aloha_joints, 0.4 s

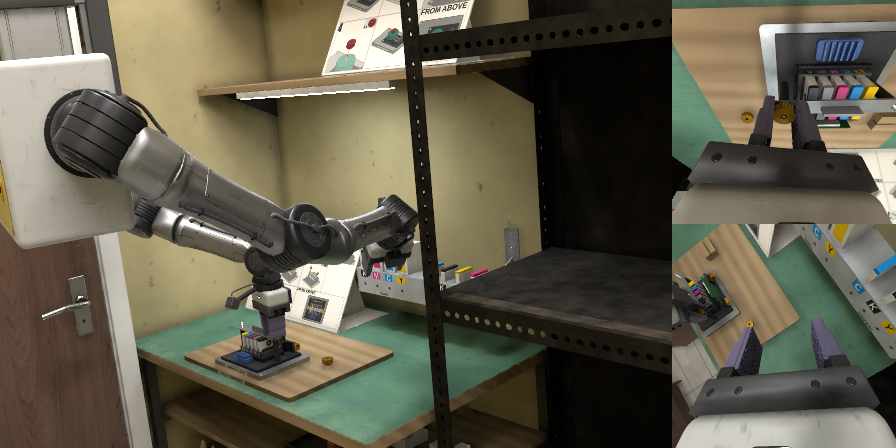R joints 50 -7 -33 42 58 -63 119, 660 87 246, 15 69 -71, 98 -21 0, 62. L joints 40 42 -75 92 52 -72 -128, 447 241 105, 0 0 -100, -2 100 0, 24. Torso joints 603. Base. Camera -185 -1355 678, 45 87 -20, 87 -47 -10
[0.691, 0.732, -1.302, 1.605, 0.909, -1.257, -2.226, 0.26, 0.872, -0.128, -0.574, 0.730, 1.011, -1.094, 2.084, 0.66, 0.603, 0.000, 0.000, 0.000]

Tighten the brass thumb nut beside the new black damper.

[0.753, 0.745, -1.392, 1.610, 0.944, -1.219, -2.670, 0.36, 0.872, -0.128, -0.574, 0.730, 1.012, -1.094, 2.084, 0.66, 0.603, 0.000, 0.000, 0.000]
